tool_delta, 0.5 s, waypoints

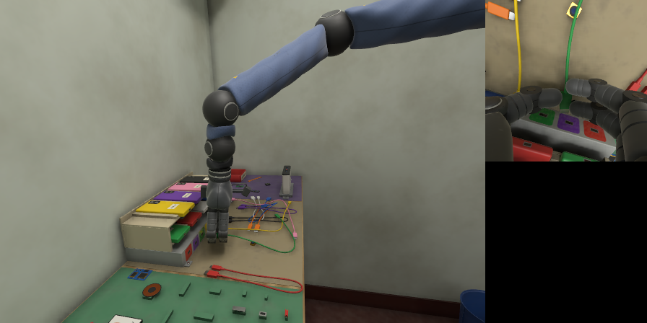R -88 363 619, -10 99 8, 1 8 -100, 6, tips 0 -17 158, 15 9 161, -15 15 160. Base. Camera 1200, -1 23 97, 100 5 0

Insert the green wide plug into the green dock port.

R501493501495499511494t500507497i500493497m500494498 B500500500
